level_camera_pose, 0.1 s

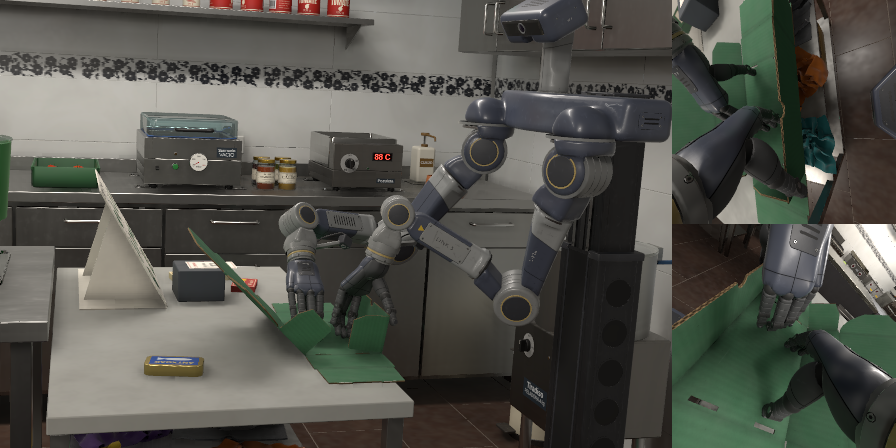R -28 529 1935, -1 100 -3, 22 -2 -97, 96, tips 16 -9 123, 21 105 124, 4 107 126, -13 107 122, -28 104 102. L 94 501 1859, 14 88 -45, 72 -40 -56, 96, tips 16 13 122, 21 -106 124, 4 -107 125, -13 -107 122, -28 -104 102. Base. Camera 544, 1 16 99, 100 -5 0
R493632734499600497522498403096t500500500i500500500m500500500r500500500l500500500 L523625715514588455572460444096t500500500i500500500m500500500r500500500l500500500 B500500500

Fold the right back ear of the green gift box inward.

R494636735499600503524503403085t500501500i500501500m502486503 L523628715515588455571459443096t500499501r500499500
